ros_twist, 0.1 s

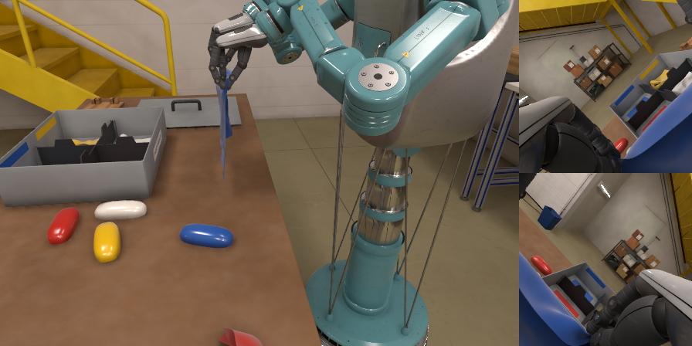R 491 -103 304, 27 4 -96, 95 13 27, 0, tips 13 40 125, 25 46 124, 3 52 127. L 492 104 304, 27 -4 -96, -95 14 -27, 0, tips 13 -39 125, 20 -50 125, 4 -49 125. Base. Camera 528 905 510, -12 -87 -48, -99 14 0

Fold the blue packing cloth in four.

right_twist: {linear: {x: -0.076, y: 0.005, z: -0.037}, angular: {x: -0.01, y: -0.13, z: 0.00}}
right_gripper: {position: 0.000}
right_thumb: {thumb_x: 0.000, thumb_y: 0.000, thumb_z: 0.000}
right_index: {index_x: 0.000, index_y: 0.000, index_z: 0.000}
right_middle: {middle_x: 0.000, middle_y: 0.000, middle_z: 0.000}
left_twist: {linear: {x: -0.081, y: 0.010, z: -0.034}, angular: {x: -0.01, y: -0.08, z: 0.04}}
left_gripper: {position: 0.000}
left_thumb: {thumb_x: 0.000, thumb_y: 0.000, thumb_z: 0.000}
left_index: {index_x: 0.000, index_y: 0.000, index_z: 0.000}
left_middle: {middle_x: 0.000, middle_y: 0.000, middle_z: 0.000}
cmd_vel: {linear: {x: 0.000, y: 0.000}, angular: {z: 0.00}}
